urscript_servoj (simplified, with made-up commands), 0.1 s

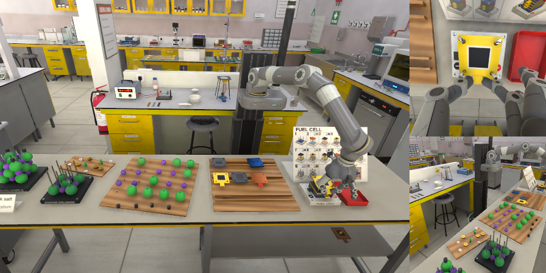R joints -23 70 -15 50 -6 82 -105, 734 211 82, -13 0 -99, -2 100 0, 17, tips 0 -22 176, 30 95 176, 0 19 177, -30 99 175. Torso joints 873. Base. Camera 1484 -381 775, -87 3 -49, 1 100 3
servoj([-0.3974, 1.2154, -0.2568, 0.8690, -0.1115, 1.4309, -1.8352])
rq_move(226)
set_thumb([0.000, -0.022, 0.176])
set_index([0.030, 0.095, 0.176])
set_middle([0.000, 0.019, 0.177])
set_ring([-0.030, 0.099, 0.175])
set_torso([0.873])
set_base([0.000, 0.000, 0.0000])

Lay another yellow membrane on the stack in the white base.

servoj([-0.3953, 1.2266, -0.2537, 0.8672, -0.1073, 1.4169, -1.8304])
rq_move(251)
set_thumb([0.000, -0.017, 0.174])
set_index([0.030, 0.095, 0.177])
set_middle([0.000, 0.011, 0.175])
set_base([0.000, 0.000, -0.0003])
